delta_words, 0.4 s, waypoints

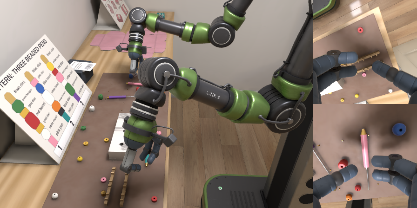R -89 602 1094, -1 100 -5, 18 5 98, 19, tips 0 -19 129, 12 17 130, -12 17 130. L -36 522 489, 0 100 0, -55 0 -84, 20, tips 0 19 129, 12 -18 130, -12 -18 130. Base. Camera 666, 0 57 82, 100 0 0

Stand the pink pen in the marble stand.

R left 2 down 55 near 1 tipaway 0 open 1t500500500i500500500m500500500 L down 9 tipaway 0t500500500i500500500m500500500 B500500500
